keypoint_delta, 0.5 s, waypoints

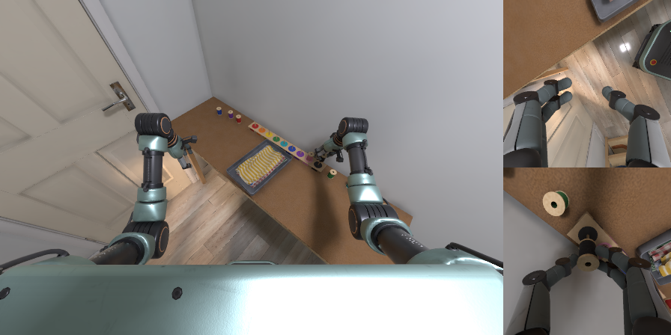R 346 637 494, -2 97 23, -99 0 -10, 23, tips 0 -21 145, 12 20 147, -12 19 146. L -264 560 418, 6 97 22, 25 20 -95, 44, tips 0 31 146, 12 -30 146, -12 -30 147. Base. Head 0 56. Camera 732, 0 83 56, 100 0 0

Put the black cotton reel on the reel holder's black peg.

R499513500486501499516501502t500507498i500493498m500495498 L500500501501501495499499504t500501500i500500500m500500500 B500500500
